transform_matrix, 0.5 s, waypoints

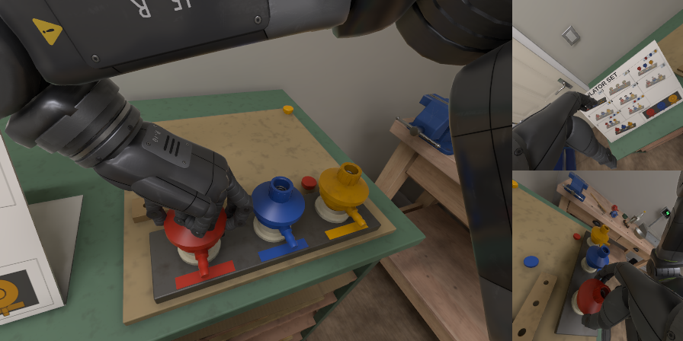R 387 -48 97, 1 0 -100, -27 -96 0, 67, tips 17 5 125, 24 87 125, 6 88 125, -10 43 56, -22 42 51. L 330 402 332, 0 0 -100, -100 0 0, 96, tips 15 12 123, 21 -106 124, 4 -106 125, -13 -107 122, -28 -104 102. Base. Head -22 30. Camera 204 -31 346, 66 -32 -68, -36 -93 9
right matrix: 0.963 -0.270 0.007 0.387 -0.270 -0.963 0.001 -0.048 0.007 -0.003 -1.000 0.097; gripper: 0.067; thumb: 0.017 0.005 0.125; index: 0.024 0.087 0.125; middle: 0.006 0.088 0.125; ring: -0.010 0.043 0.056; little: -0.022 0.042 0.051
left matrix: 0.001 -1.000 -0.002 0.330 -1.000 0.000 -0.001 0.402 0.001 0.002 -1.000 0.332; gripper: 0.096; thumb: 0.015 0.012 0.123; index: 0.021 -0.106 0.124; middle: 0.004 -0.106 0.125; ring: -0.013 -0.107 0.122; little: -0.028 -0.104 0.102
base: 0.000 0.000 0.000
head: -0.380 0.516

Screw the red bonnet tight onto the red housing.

right matrix: 0.220 -0.975 0.005 0.384 -0.975 -0.220 -0.002 -0.048 0.003 -0.004 -1.000 0.096; gripper: 0.052; thumb: 0.015 0.012 0.124; index: 0.024 0.083 0.126; middle: 0.006 0.084 0.125; ring: -0.010 0.042 0.056
left matrix: 0.000 -1.000 -0.001 0.329 -1.000 0.000 -0.001 0.401 0.001 0.001 -1.000 0.333
head: -0.377 0.516
